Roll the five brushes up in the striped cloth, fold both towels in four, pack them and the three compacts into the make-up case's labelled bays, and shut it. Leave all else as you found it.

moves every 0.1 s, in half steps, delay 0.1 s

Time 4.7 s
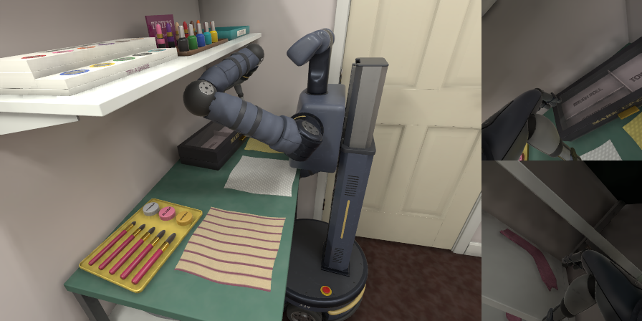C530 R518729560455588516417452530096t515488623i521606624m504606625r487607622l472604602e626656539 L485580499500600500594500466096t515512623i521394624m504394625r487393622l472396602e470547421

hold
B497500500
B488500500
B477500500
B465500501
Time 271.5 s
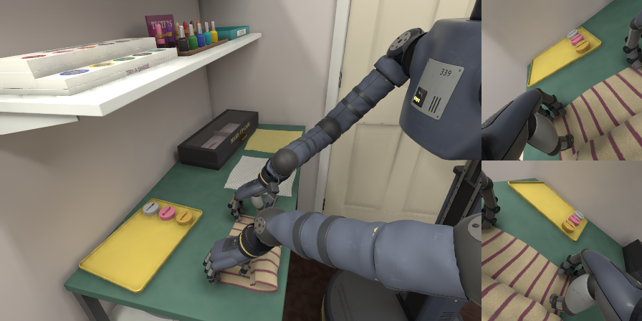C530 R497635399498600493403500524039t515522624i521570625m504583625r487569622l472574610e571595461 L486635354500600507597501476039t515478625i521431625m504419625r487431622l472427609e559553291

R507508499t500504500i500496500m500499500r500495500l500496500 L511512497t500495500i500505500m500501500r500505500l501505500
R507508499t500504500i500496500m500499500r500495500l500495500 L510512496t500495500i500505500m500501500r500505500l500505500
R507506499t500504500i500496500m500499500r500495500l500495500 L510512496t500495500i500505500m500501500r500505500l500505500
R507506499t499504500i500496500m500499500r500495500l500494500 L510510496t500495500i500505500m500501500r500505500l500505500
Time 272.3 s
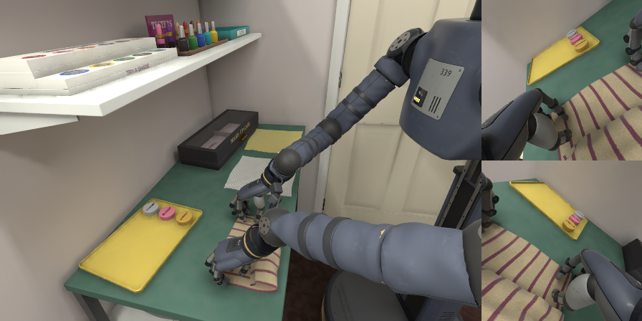C530 R499635399498600493403499524028t515531624i521561625m504589625r487557622l472561610e572596461 L488635353501600507597501476028t515469625i521443626m504411625r487443622l472440610e560553289

R507506499t500504500i500495500m500499500r500495500l501494500 L510510496t500494500i500506500r500505500l500506500
Rt500504500i500495500m500499500r500495500l501494500 Lt500494500i500506500m500501500r500506500l500506500
Rt500504500i500495500m500499500r500495500l500494500 Lt500494499i500506499m500501500r500506500l500506500
Rt500504500i500495500m500499500r500495500l500494499 Lt500494499i500505498r500505500
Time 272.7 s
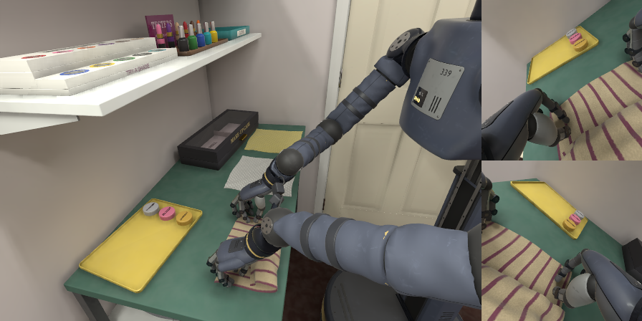C530 R500635399498600493403499524023t515535624i521556625m504592625r487552622l472555610e572596462 L489635353501600507597501476021t515464625i521448626m504409625r487448622l472447610e560553289

R501508499t500504500i500495500 Lt500493499
Rt500504500i500495499m500499500 Lm500501500
Rt500505500i500495499 Lt500495498i500501500r500491500l500495500
Rt500506500m500499501 Lt501487495i499505498m500504500r500483500l501483500
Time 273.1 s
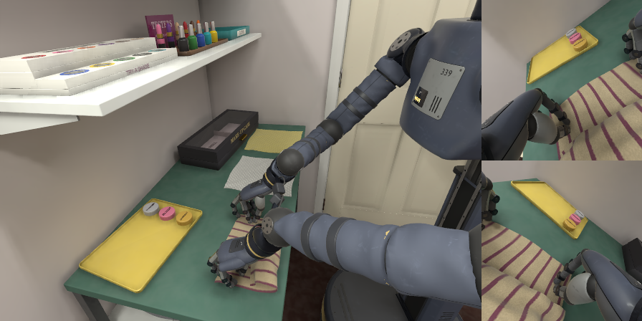C530 R500635398498600493403500524017t515539625i521550626m504594625r487547622l472549609e573596461 L490635353501600507597500477017t515462625i521451625m504408625r487453622l472451610e560553289

R499508501t500507499 Lt502480492i499510496m500507500
Rm500499500 Lt503479491i498511495m500507500
Rt501509496i499494498m500497500r500518500l499513501
Rt502517493i498490496m500495500l500518500 Lt504484493
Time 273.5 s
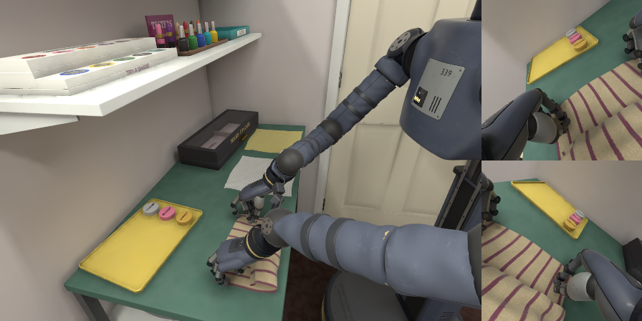C530 R500635398498600493403500524016t515540626i522550626m504593625r487547622l472549609e572596461 L489636353501600507597501476010t513455623i521450625m504410625r487436622l473434610e560553289

Rt503523490i498487495m500493500
hold
hold
Rt505515493
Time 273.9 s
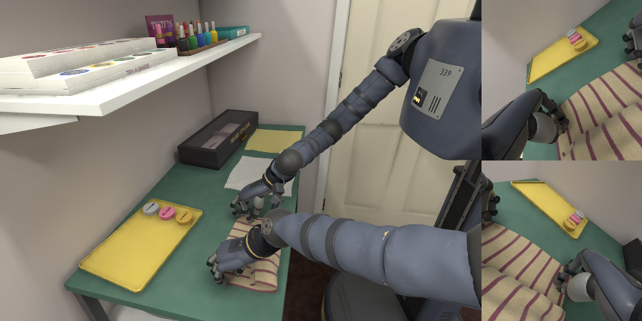C530 R500636398498600493403499524007t512548623i522550625m504591625r487564622l472566609e572596462 L489636353501600507597501476010t512455622i519449625m504411624r487436622l473434610e560554289

Rt504494504i499499500m500500501r500494500l500495500
Rt504494504
Rt504496503
Rt505502499i499496498m500496500r500501500l501500500
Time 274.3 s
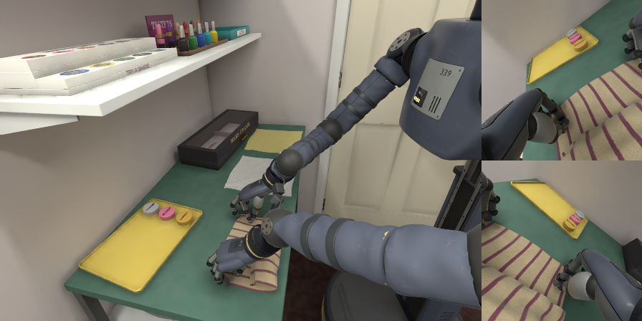C530 R500635398498600493403499524007t511548624i521548625m504592625r487561622l472563609e572596462 L489636353501600507597501476010t512455622i519449625m504411625r487436622l473434610e560554289

Rt506509496i499492497m500494500l500501500
Rt505499500i500498499m500495500r500494500l500496500
Rt504498502i500499500m500499501r500494500l500496500
Rt505501499i499497499m500497500r501504500l500504500
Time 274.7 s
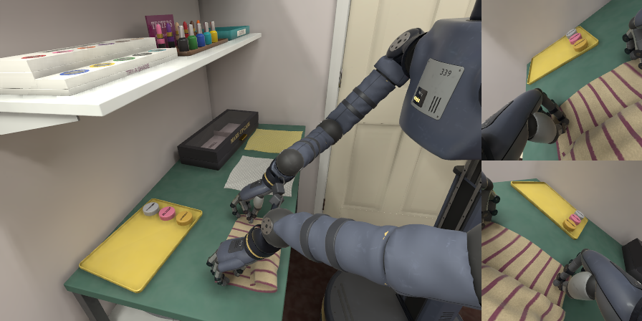C530 R500636399498600493403499524005t511550623i521548625m504591625r487560622l472562609e572596462 L489636353501600507597501476010t511455622i519449625m504411624r487436622l473434610e560554289

Rt506512495i499494497m500494500l500506500
Rt507519492i498488495m500490500r500505500l500504500
hold
hold
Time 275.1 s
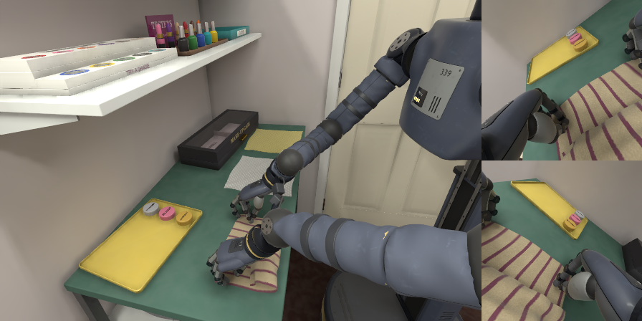C530 R500636399498600493403499524001t510552622i520547625m504590625r488563622l472565609e572596462 L489636353501600507597501476010t511455622i519449625m504411624r487436622l473434610e560554289

Rt508514495
hold
Rl500499500
Rt508499501i503499500m500499500r500501500l500501500
Rt508507498i502495498m500497500
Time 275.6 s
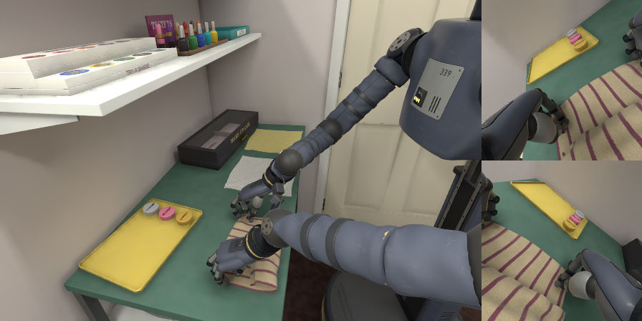C530 R500636399497600493403499524001t508552622i518548625m504588625r487561622l472564609e572596462 L489636353501600507597501476010t511455622i519449625m504411624r487436622l473434610e560554289

Rt509514495i501491496m500494500
Rt507517493i499490496
Rt507515494
Ri500490496
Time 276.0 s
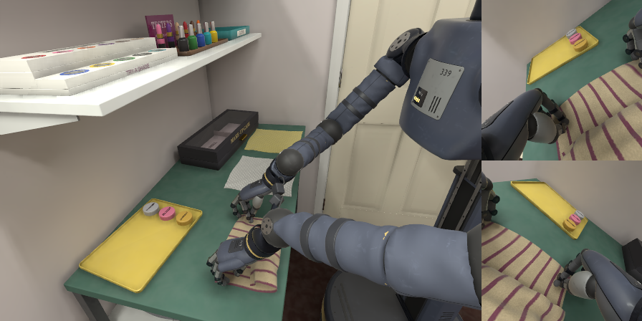C530 R500636399498600493403499524000t509555621i520548625m504588625r487562622l472565609e572596462 L489636353501600507597501476010t511455622i519449625m504411624r487436622l473434610e560554289

hold
hold
Rm500493500l500499500
Rt505498501i499496498m500498500r500499500
Rt506505498i498493497m500496500
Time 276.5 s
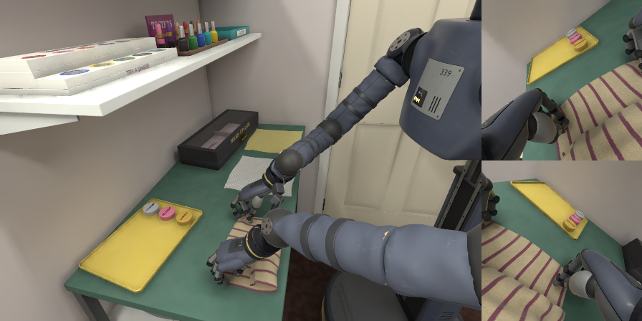C530 R500636399498600493403499524000t510556621i522547625m504588625r487562622l472565609e572596462 L489636353501600507597501476010t511455622i519449625m504411624r487436622l473434610e560554289

Rt507513495i498489495m500494500
Rt507516493
hold
hold
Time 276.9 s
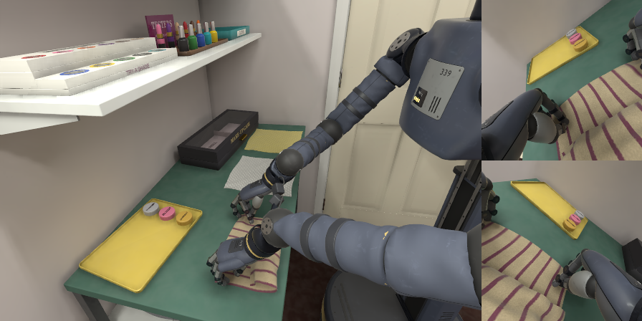C530 R500636399498600493403499524000t511555621i524544624m504588625r487561622l472564609e572596462 L489636353501600507597501476010t511455622i519449625m504411624r487436622l473434610e560554289

Rt505509496i495494497
hold
Ri496493497
R503506500t507505498i500494497r500502500l500501501 L504506499t505489495i501511496r500499500l500499500
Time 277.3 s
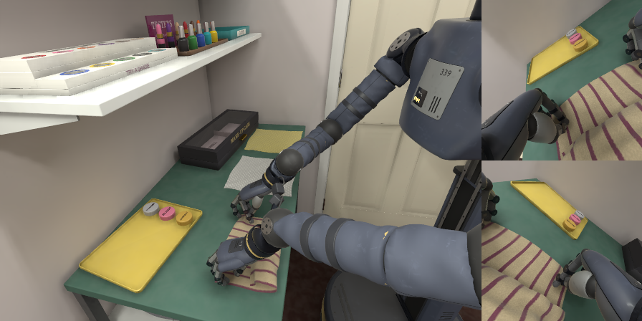C530 R500636399498600493403499524000t510558620i520546624m504588625r487561622l472564609e572596462 L489636353501600507597501476010t511455622i519449625m504411624r487436622l473434610e560554289

R503502500t506488503i501507501m500494500r500508500l500507501 L503502497t504504500i501497500m500506500r500493500l499493500
R503500500t504468505i501528503m500493500r500513500l500513500 L503500497t503524503i501481502m500508501r500486500l500487500
R503498500t504456505i502533503r500517500l501513500 L501498499499500496500t503526502i501472500m500508500r501488500l500487500
R500496500501498499500t503463503i502533502m500495500r500514500l501512499 L500496500t501527502i500475500m500506501r500489500l500490499
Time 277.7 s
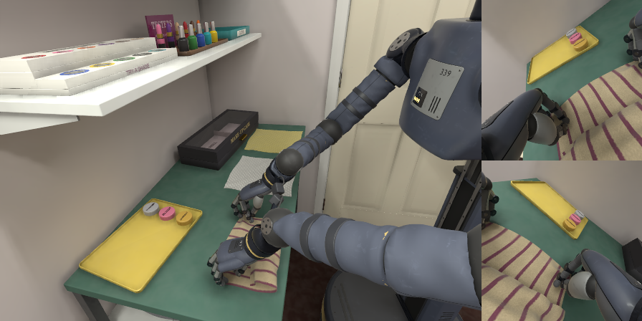C530 R500635399498600493403500524000t510551621i521550624m504584625r487568622l472570610e572596462 L489635353501600507597500476015t514460623i521446626m504414625r487430622l472428610e561553289

R497496503t503480500i500515499l500507500 L497498500497502500500t500515500i500481498m500505500
R494500503503498500500i498508498m500499500r500503500 L496500501i500486498
R494502503 L496500501499502501500i500489499
R494500503501498501500i499501500r500499500 L494500500499502501500i500492499m499502500
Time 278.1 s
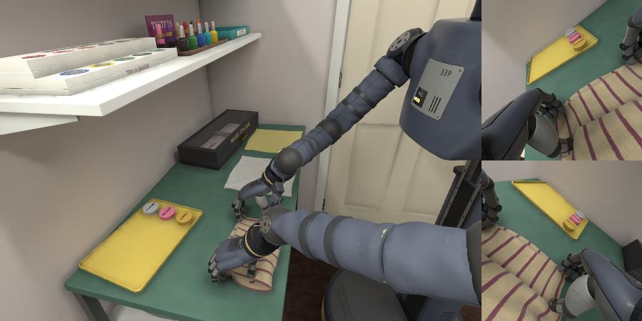C530 R500635399499600495403500523050t515515624i522581626m504580625r487582622l472582609e572595462 L489635353502600506597499475051t515486625i521420625m504420625r487419622l472418609e560553289

R494498503501496501500t500499500i500499501 L494500500499502501500i500499500m499500500
R494498503 L496498501499502501500i500505501m500499500
R494500503503498500500 L497498503499502501500i500506501m500498500
L496500501499502501500
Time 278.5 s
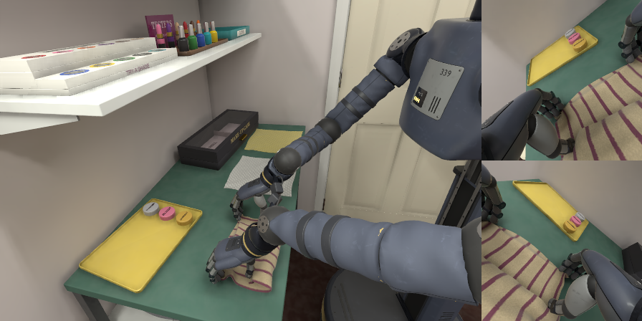C530 R498635399498600496402499521052t515513625i521581626m504580625r487581622l472583610e571595462 L488635353501600505597500474054t515487625i521415624m504421625r487419622l472418609e559553290

R496500501501498501500 L496500501499502501500m500499500
R494500503501498501500 L496500501499502501500i500501500
R496500504503498500500 L496500501497504503500
R497500503503498500500
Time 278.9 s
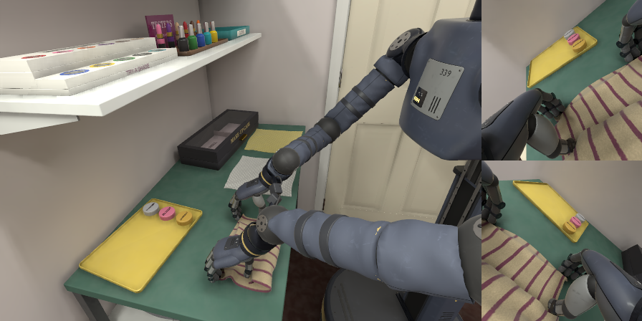C530 R497635400498600497402498520052t515513625i521581626m504580625r487581622l472583610e571594462 L487635353500600504596501473052t515487625i521419625m504420625r487419622l472418609e559553290

R499502501 L499502501
R500504500 L499504501
R500506500 L500504500
L500504500
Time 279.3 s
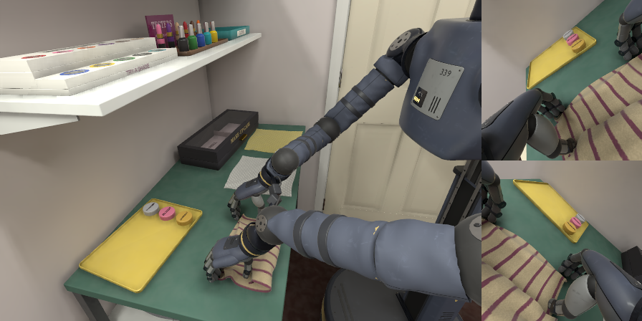C530 R497635400498600499402498519052t515513625i521581626m504580625r487581622l472583610e570594462 L486635353499600503596501471052t515487625i521419625m504420625r487419622l472418609e559553291

R500504500
hold
Lt501500500
hold
R500504500499500499500
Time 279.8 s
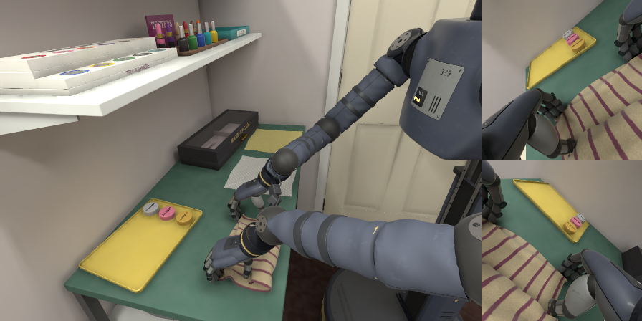C530 R497635400498600498402498519052t515513624i521581626m504580625r487581622l472583610e570594462 L486635353499600503596501471052t515487625i521419625m504420625r487419622l472418609e558553291

R499502501494498494500 L500502500500500494500
R499500501493498493500 L500504500499500493500
L499504501499500496500
R500502500m500501501 L500504500
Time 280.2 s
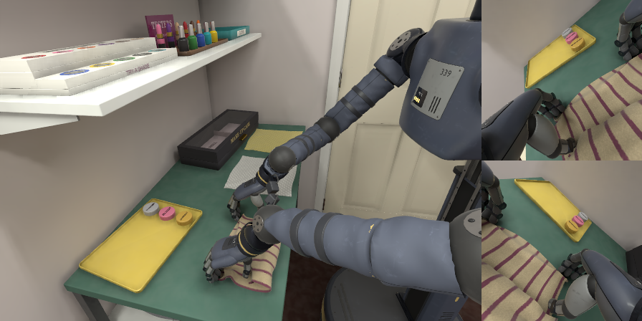C530 R497635400502600495402502518052t515513624i521580626m504580625r487581622l472583610e570594462 L486636353502600502596498471052t515486625i521419625m504420625r487419622l472418609e558552291

hold
hold
R500504500
hold
Lm501499501
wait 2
Rt500505500i500495500m500496501r500495500l500496500 Lt500495500i500505500m500504501r500505500l500507500
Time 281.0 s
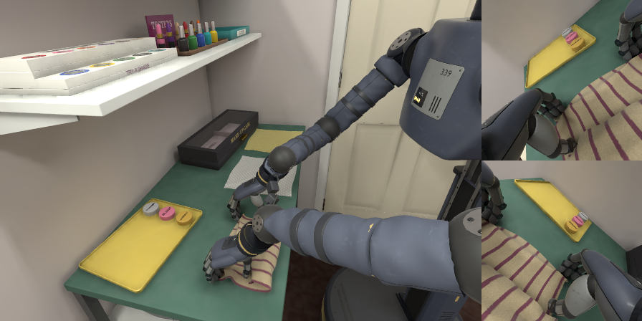C530 R497635400501600495402502518052t515513624i521580626m504580625r487581622l472583610e570594462 L486635353502600502596498471052t515486625i521420625m504420625r487419622l472418609e557552292

Rm500495500 Lm500505500
Rt500505500i500494500r500495500 Li500505500r500505500l500506500
R503506500t500504500i500494500m500494500r500494500l500496500 Lt500496500i500505500m500506500r500506500l501506500
Rt500504500i500493500r500494500l500496500 Lt500496500i500505500r500506500l501506500
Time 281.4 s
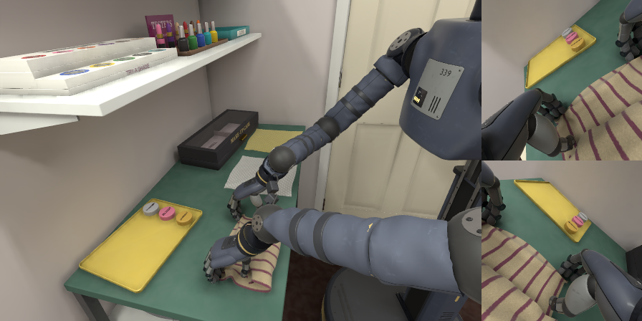C530 R496635400501600495402502518043t515518625i521575626m504578625r487576622l472579610e570594462 L486635354502600502596499471044t515482625i521424625m504422625r487424622l472424609e557552292

Rt500504500i500493500m500495500r500494500 Lt499496500m500505500r500506499l500506500
Rt500504500i500493500m500494500r500494500l500496500 L504506499t499496500i500504500m500506500r500506500l500505500
Rt500504500i500493500m500494500r500494500l500496500 Lt500495500i500504500m500506500r500506500l500505500
Rt500505500i500493500r500494500l500496500 Lt500495500i500504500r500505500l500505500
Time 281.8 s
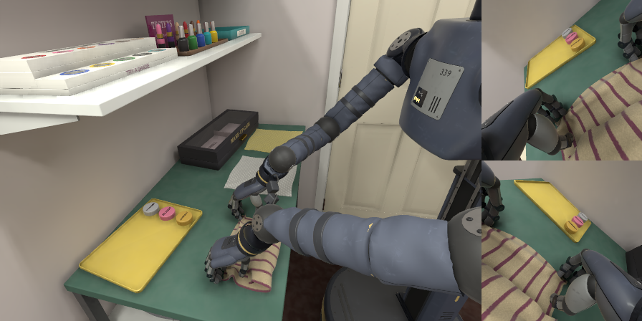C530 R497635401501600495402502518034t515523625i521566626m504576626r487568622l472574610e570594463 L486635354502600502596499471035t515477625i521430625m504425626r487432622l472432609e557552292

Rt500505500i500493500m500494500r500494500l501495500 Lt500495500i500504500m500506500r500506500l500505500
Rt500505499i500493499m500493499r500494500l501495500 Lt500495499i500505500m500506499r500506500l500504500
Rt500505499i500493499r500494500l500495500 Lt500495499m500506499r500505500l500505500
Rt500504500i500493499m500493499r500494500l500495500 Lt500495500i500505500m500506499r500506500l500504500
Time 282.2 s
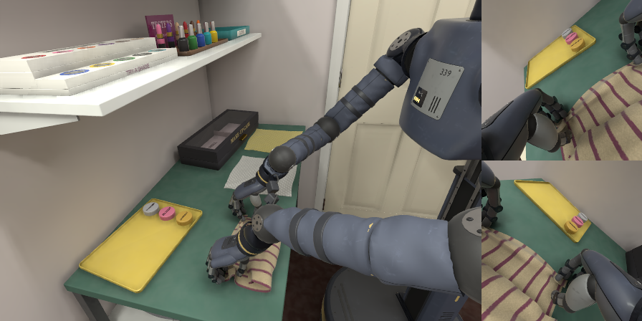C530 R497635401501600495402502518022t515528624i521558626m504572626r487560622l473568610e570594463 L486635354502600502596499471025t515471624i521435625m504429626r487439622l472437609e557552292

R503504500m500495500r500494500l500494500 Li500505500m500505500r500506500l500505500
Rt500503500i500495500m500495500r500494499l500494500 Li500506500m500504501r500506500l500505500
Rt500504500i500496500m500495500r500494499l500494500 Lt500496500i500502499m500504500r500506500l500505500
R501506499t500505500i500496500m500495500r500494500l500494500 Lt500495500i500501499m500505500r500506500l500505500
